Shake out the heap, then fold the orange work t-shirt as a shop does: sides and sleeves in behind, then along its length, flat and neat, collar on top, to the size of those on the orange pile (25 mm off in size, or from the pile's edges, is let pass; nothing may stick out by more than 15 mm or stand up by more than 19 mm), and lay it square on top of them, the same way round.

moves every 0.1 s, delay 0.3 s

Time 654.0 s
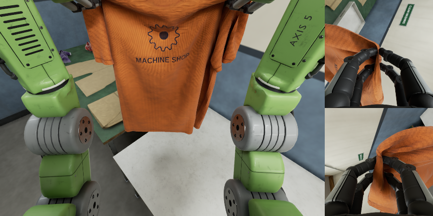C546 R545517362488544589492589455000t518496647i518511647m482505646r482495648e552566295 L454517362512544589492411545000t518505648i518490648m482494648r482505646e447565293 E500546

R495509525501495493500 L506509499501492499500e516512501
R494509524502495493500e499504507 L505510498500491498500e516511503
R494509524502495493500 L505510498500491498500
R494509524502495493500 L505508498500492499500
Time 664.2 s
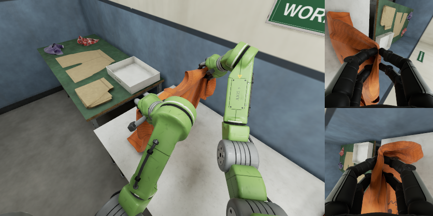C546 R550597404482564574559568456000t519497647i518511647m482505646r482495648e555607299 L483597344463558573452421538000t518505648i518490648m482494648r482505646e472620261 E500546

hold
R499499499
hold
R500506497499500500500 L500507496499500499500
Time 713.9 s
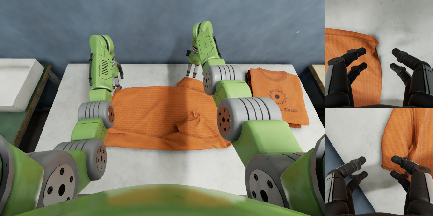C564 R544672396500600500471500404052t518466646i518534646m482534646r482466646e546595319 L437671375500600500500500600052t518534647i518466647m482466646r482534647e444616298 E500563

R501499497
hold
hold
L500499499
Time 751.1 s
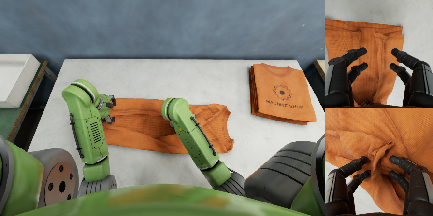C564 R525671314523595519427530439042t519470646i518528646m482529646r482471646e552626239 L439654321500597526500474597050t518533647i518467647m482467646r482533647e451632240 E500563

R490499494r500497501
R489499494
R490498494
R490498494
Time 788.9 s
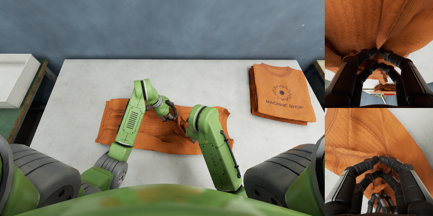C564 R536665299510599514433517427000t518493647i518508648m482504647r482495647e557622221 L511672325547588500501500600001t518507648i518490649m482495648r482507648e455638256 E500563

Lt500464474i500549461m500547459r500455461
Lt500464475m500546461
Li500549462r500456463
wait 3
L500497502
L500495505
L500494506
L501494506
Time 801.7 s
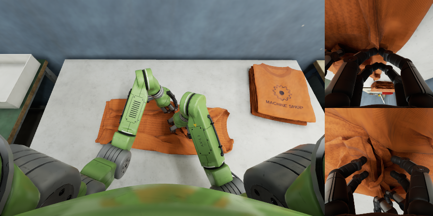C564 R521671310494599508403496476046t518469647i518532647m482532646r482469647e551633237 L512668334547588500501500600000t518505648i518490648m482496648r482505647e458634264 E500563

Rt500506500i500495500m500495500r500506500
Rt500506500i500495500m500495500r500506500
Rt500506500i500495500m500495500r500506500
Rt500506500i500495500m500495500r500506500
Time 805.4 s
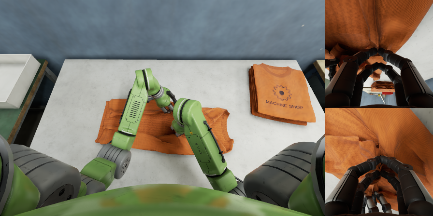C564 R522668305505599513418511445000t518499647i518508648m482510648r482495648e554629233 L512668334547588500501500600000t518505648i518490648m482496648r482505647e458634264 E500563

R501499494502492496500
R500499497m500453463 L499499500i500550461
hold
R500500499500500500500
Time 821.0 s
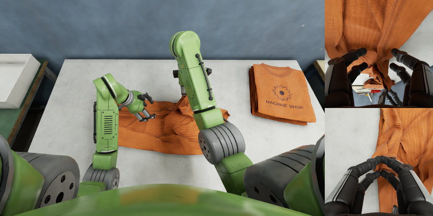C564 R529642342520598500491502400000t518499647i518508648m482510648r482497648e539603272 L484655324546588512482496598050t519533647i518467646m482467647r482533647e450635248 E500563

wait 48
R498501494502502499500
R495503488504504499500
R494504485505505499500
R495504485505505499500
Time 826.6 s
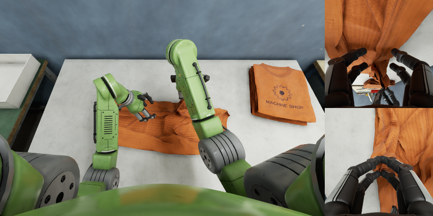C564 R527644337522597505484508402000t518499647i518508648m482510649r482497648e540607266 L484655324546588512482496598050t519533647i518467646m482467647r482533647e450635248 E500563

R496510485508506500500
R496511485508506500500
R496511486508506499500e507514482
R496511486508506499500e507512483
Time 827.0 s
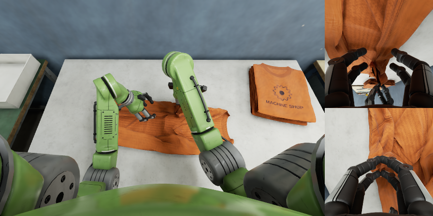C564 R525646332523597512477517404000t518499647i518508648m482510649r482497648e541613259 L484655324546588512482496598050t519533647i518467646m482467647r482533647e450635248 E500563

R496511486508506500500 Le500499500
R496512486508507500500
R496513487508506501500
R497515487507505501500
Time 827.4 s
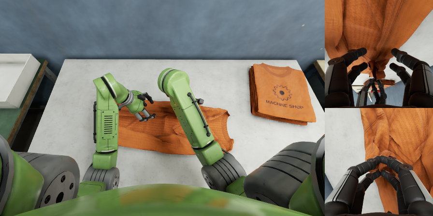C564 R523651327525594521469529409000t518499647i518508648m482511649r482497648e544619252 L484654324546588512482496598050t519533647i518467646m482467647r482533647e450635248 E500563

R497515487507505502500
R498515487507505502500
R498516488508505502500
R498517489508505501500
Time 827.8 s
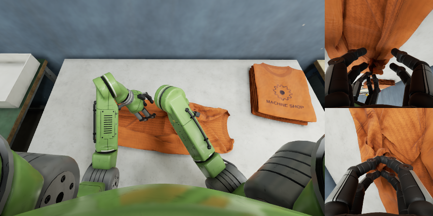C564 R522656322527592529461538416000t518499647i518508648m482511649r482497648e548625245 L484654324546588512482496598050t519533647i518467646m482467647r482533647e450634248 E500563

R498517490506504501500
R498518491504503501500
R498519491503503502500
R499518492503503501500
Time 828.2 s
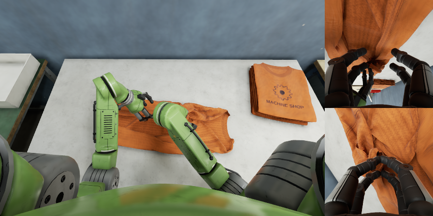C564 R521663317527589538454546424000t518499647i518508648m482511649r482497648e553630239 L484654324546588512482496598050t519533647i518467646m482467647r482533647e450634248 E500563

R499511495502502501500
R500504498
hold
hold
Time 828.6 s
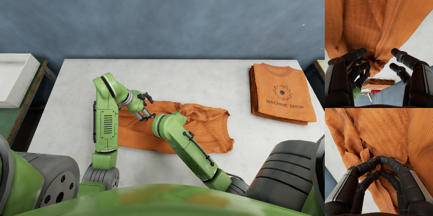C564 R520670314528587541450549429000t518499647i518508648m482511649r482497648e557632236 L484654324546588512482496598050t519533647i518467646m482467647r482533647e450634248 E500563

hold
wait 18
R501490503498498500500
R503480508495496501500
R504476510493495501500
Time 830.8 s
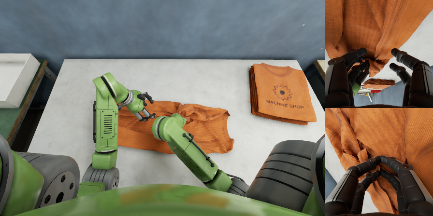C564 R520672314527587541449549429000t518499647i518508648m482511649r482497647e557633236 L484654324546588512482496598050t519533647i518467646m482467647r482533647e450634248 E500563

R504476510493495501500
R503477510493495501500
R504477512493495501500
R504479515492494500500
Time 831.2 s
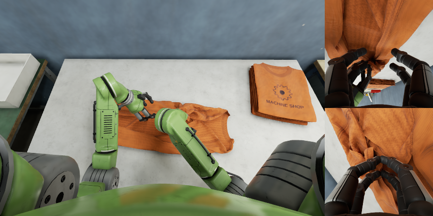C564 R521665316524590537452544424000t518499647i518508648m482511649r482497647e554631238 L484654324546588512482496598050t519533647i518467646m482467647r482533647e450634248 E500563

R504480518490492500500
R504481520490490500500
R504481522490490500500
R504482523490490500500
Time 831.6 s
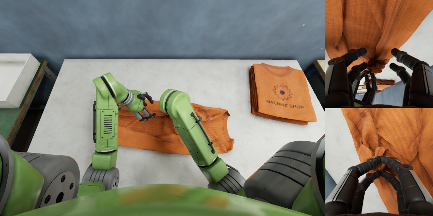C564 R522656322521593529458535416000t518499647i518508648m482511649r482497647e549626244 L484654324546588512482496598050t519533647i518467646m482467647r482533647e450634248 E500563

R504484523491491501500
R504488523492490502500
R503491523493490502500
R503493524494490502500
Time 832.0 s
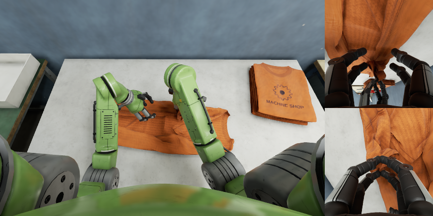C564 R524649330517597517470521407000t518499647i518508648m482511649r482497648e543617256 L484654324546588512482496598050t519533647i518467646m482467647r482533647e450634248 E500563

R502494525494490503500
R501497525494490503500
R501499524495490503500
R501502522497493502500
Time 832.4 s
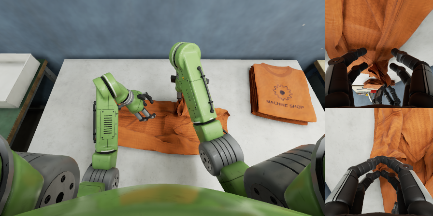C564 R525645340513599508483510402000t518499647i518508648m482511649r482497648e540610267 L484654324546588512482496598050t519533647i518467646m482467647r482533647e450634248 E500563

R500505520499496502500e498494520
R500508519500497501500e498497517
R499510518500498501500e498501516
R499512518500498501500e498503515
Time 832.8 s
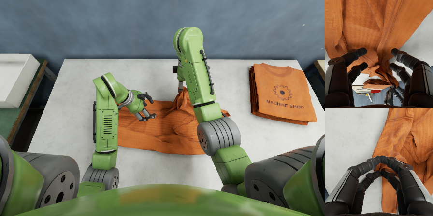C564 R525645350508600501496501400000t518499647i518508648m482511649r482497648e539605279 L484654324545588512482496598050t519533647i518467646m482467647r482533647e450634247 E500563

R499511518500498502500
R499512518501497502500
R499513517
R499515515500499501500
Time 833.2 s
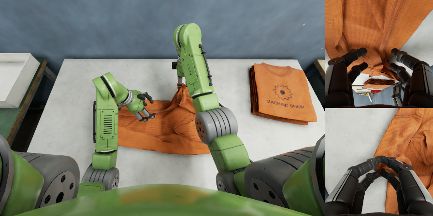C564 R525649359507600499500499400000t518499647i518508648m482511649r482497648e538604286 L484654324546588512482495598050t519533647i518467646m482467647r482533647e450634248 E500563

R498517514
R498520513
R498521512
R499521512
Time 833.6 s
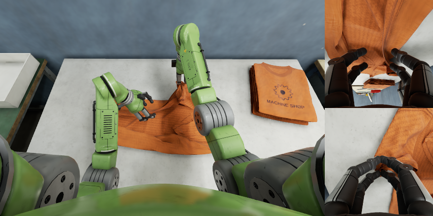C564 R524654366505600499502499400000t518499647i518508648m482511649r482497648e538605292 L484653323545588512482496598050t519533647i518467646m482467647r482533647e450634247 E500563

R499519511
R500512506
R500504501
R500499499
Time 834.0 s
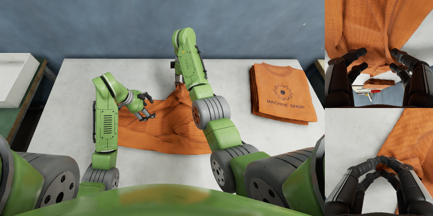C564 R523663372505600499502498400000t518499647i518508648m482511649r482497648e537607297 L484653323546588512482496598050t519533647i518467646m482467647r482533647e450634247 E500563

hold
hold
hold
hold
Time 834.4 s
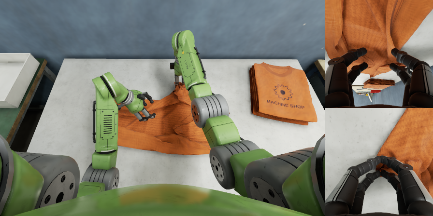C564 R523666374505600499502499400000t518499647i518508648m482511649r482497648e537607299 L484653323546588512482496598050t519533647i518467646m482467647r482533647e450634247 E500563

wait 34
R500503501
R499507504
R499509505
R499508505
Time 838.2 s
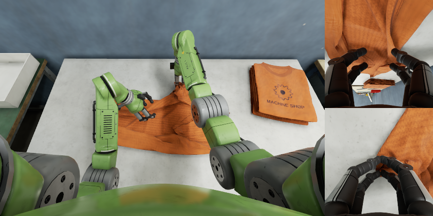C564 R523666374505600499502499400000t518499647i518508648m482511649r482497648e537607299 L484653323546588512482496598050t519533647i518467646m482467647r482533647e450634247 E500563

R500505503
R500501500501500500500
hold
hold
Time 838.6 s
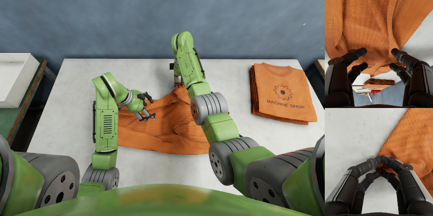C564 R523670376505600499502499400000t518499647i518508648m482511649r482497648e536607301 L484653323546588512482496598050t519533647i518467646m482467647r482533647e450634247 E500563

hold
hold
hold
Ri500454463r500545462
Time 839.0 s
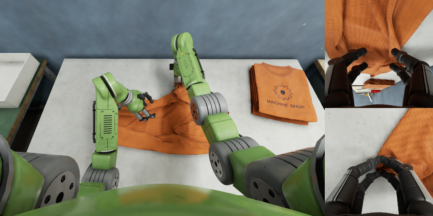C564 R523670376505600500502499400000t518499647i518508648m482511649r482497648e536608301 L484653323546588512482496598050t519533647i518467646m482467647r482533647e450634247 E500563

Rt500523484i500463473m500460472r500536473
Rt500502495i500487490m500484489r500510491
Rt500485500i500508498m500505497r500488498
Rt500484501i500512500m500509499r500484500
Rt500487501m500511500r500483501
Ri500507501m500506500r500491501
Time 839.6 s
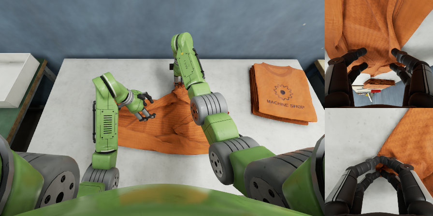C564 R523670376505600500502499400000t518496646i518507646m482511647r482495646e536608301 L484653323546588512482496598050t519533647i518467646m482467647r482533647e450634247 E500563

Rm500502500r500498500
hold
hold
Rm500499500
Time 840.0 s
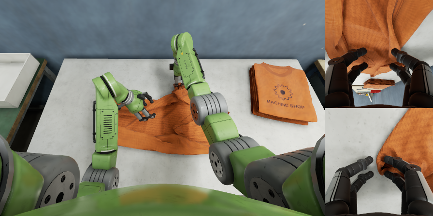C564 R523670376505600500502499400022t518481646i518519647m482520646r482480646e536608301 L484653323546588512482496598050t519533647i518467646m482467647r482533647e450634247 E500563

hold
R501496499t500496500i500504500m500504500r500496500
R501487499500501500500t500491500i500509500m500509500r500491500
R501477498500502500500
R502474497500502500500
R503476495500503500500t500498500i500503500m500503500r500497500
R504480493501508501500t500495500i500506500m500506500r500495500
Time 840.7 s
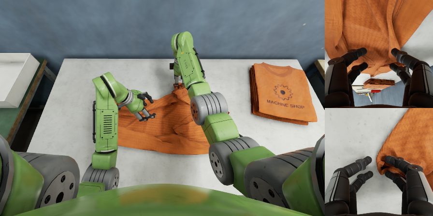C564 R523668376505600500502499400030t518476646i518523647m482523646r482477646e536607301 L484653323546588512482496598050t519533647i518467646m482467647r482533647e450634247 E500563

R505483491501512501500
R507487489501514501500
R508488489502514502500
R508489488502514502500
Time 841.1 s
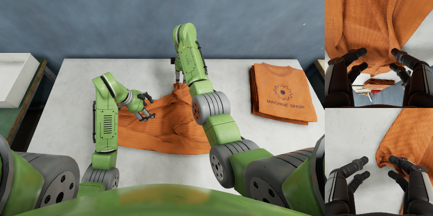C564 R524659375504600500496501400043t518470646i518529647m482529646r482470646e537605299 L484653323546588512482496598050t519533647i518467646m482467647r482533647e450634247 E500563

R507489488501515502500
R507489488501515501500
R507489488501514501500
R507489488501514502500
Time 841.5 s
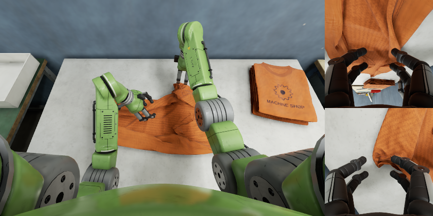C564 R527654371502600503476503403050t518467646i518533647m482533646r482468646e539606294 L484653323546588512482496598050t519533647i518467646m482467647r482533647e450634247 E500563

R507490489501513502500
R504493493501508501500
R501497496
hold
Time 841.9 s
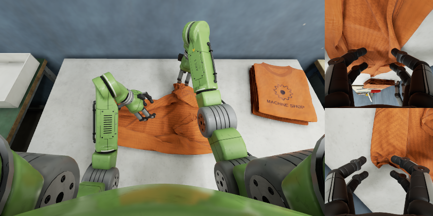C564 R530649366500600504456504410050t518467646i518533647m482533646r482468646e541608290 L484653323546588512482496598050t519533647i518467646m482467647r482533647e450634247 E500563

hold
R498509496499501500500i500499500m500499500r500501500
R495517493498503500500t500504499i500493498m500494499r500506499
R494522491497504500500t500501500i500499500m500499500r500500501
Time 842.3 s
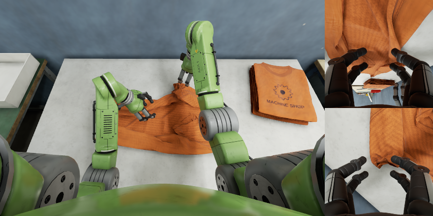C564 R531647364500600505449504414050t518467646i518533647m482533646r482468646e542608288 L484653324546588512482496598050t519533647i518467646m482467647r482533647e450634248 E500563

R494521492498504500500
R495521492498504500500r500498501
R495519493498504500500
R496518494
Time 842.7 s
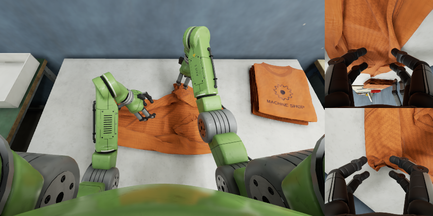C564 R529653362500600503446502416044t518469646i518529646m482530646r482470646e541611287 L484653323546588512482496598050t519533647i518467646m482467647r482533647e450634247 E500563

R497517495
R499516496
R499515497
R499518498
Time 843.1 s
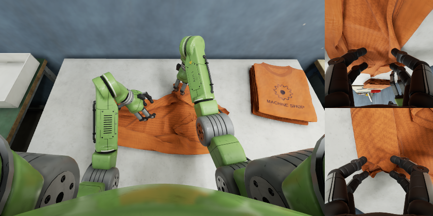C564 R527662360500600500442500418047t518468646i518532647m482532646r482468647e541615286 L484653323546588512482496598050t519533647i518467646m482467647r482533647e450634247 E500563

R499518498
R500512499
hold
hold
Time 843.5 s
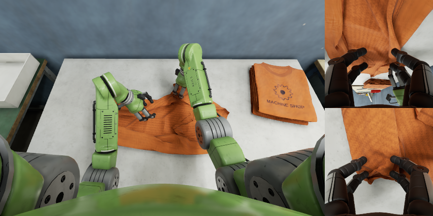C564 R526669359500600500442500418047t518468646i518532647m482532646r482468647e541619284 L484653324546588512482496598050t519533647i518467646m482467647r482533647e450634248 E500563

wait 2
Rt500502500i500497500m500498500r500504499
Rt500504500i500495500m500495500r500506499
Rt500504500i500495500
Rt500504500i500495500m500495500r500505500
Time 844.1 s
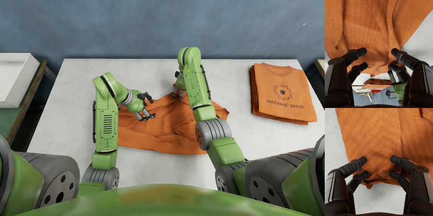C564 R526672359500600500442500418047t518468646i518532647m482532646r482468647e541620284 L484653324546588512482496598050t519533647i518467646m482467647r482533647e450634248 E500563

Rt500504500i500495500m500496500r500504500
Rt500504500i500495500m500496500r500504500
Rt500504500i500495500m500496500r500504500
Rt500504500i500495500m500496500r500504500
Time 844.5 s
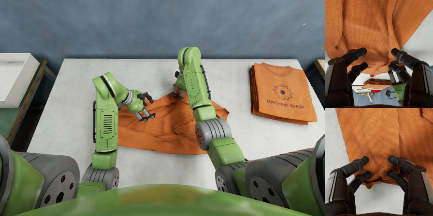C564 R526672359500600500442500418038t518473646i518527647m482527646r482474646e541620284 L484653323546588512482496598050t519533647i518467646m482467647r482533647e450634248 E500563

Rt500504500i500495500m500496500r500504500
Rt500504500i500495500m500496500r500504500
Rt500504500i500495500m500496500r500504500
Rt500504500i500495500m500496500r500504500
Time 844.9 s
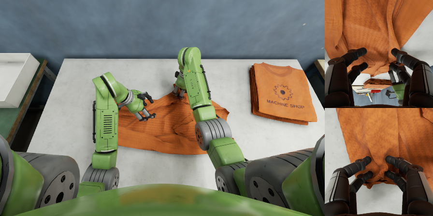C564 R526672359500600500442500418027t518478646i518521647m482522646r482479646e541620284 L484653323546588512482496598050t519533647i518467646m482467647r482533647e450634248 E500563

Rt500504500i500495500m500496500r500504500
Rt500504500i500495499m500496500r500504500
Rt500504500i500494499m500496500r500504500
Rt500504500i500495500m500496500r500505500
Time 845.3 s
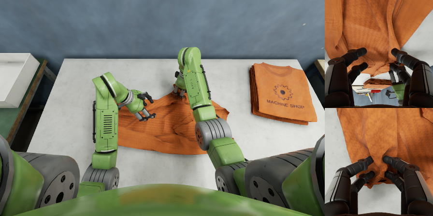C564 R526672359500600500442500418016t518483646i518515647m482517646r482483646e541620284 L484653323546588512482496598050t519533647i518467646m482467647r482533647e450634248 E500563

Rt500504500i500496500m500496500r500505500
Rt500504500i500496500m500495500r500505500
Rt500504500i500495500m500495500r500505500
Rt500505500i500495500m500495500r500505500
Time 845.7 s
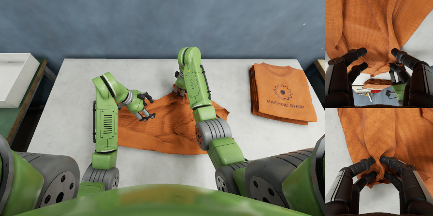C564 R526672359500600500442500418005t518488646i518509646m482513646r482488647e541620284 L484653323546588512482496598050t519533647i518467646m482467647r482533647e450634248 E500563

Rt500506500i500493500m500495500r500506500
Rt500507499m500493499r500507499
Rt500502499i500496498m500492499r500508499
Rt500506498i500493497m500495498r500506498
Rt500518491i500475487m500478488r500523487
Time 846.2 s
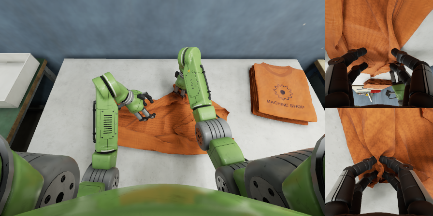C564 R526672359500600500442500418001t518491648i518507649m482509648r482492648e541620284 L484653323546588512482496598050t519533647i518467646m482467647r482533647e450634248 E500563

Rt500529483i500460473m500462474r500538473
Rt500537475i500451460m500453462r500547461
Rt500536475
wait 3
R502493499500499500500
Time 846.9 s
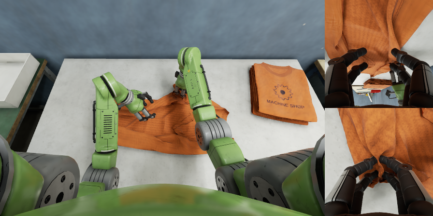C564 R526672359500600500442500418000t518492648i518507648m482508648r482493648e541620284 L484653323546588512482496598050t519533647i518467646m482467647r482533647e450634248 E500563

R504488500500497500500
R505485500500496500500
R504485500500496500500
R504484500500496500500
R504484500500495500500
